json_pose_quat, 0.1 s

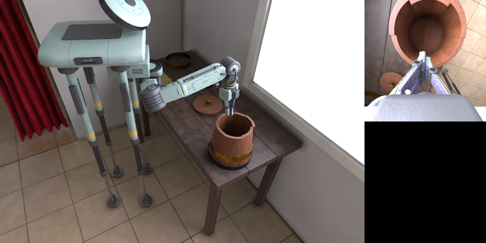R 604 -264 263, 7 -9 -99, -71 -70 1, 0. Base. Camera 293 -1200 1103, 7 72 -69, 100 -8 1
{"arm": {"position": [0.604, -0.264, 0.263], "rotation": [0.029, 0.921, -0.385, 0.052], "gripper": 0.000}, "base": [0.000, 0.000, 0.000]}

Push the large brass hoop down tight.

{"arm": {"position": [0.605, -0.220, 0.260], "rotation": [0.042, 0.848, -0.524, 0.065]}}
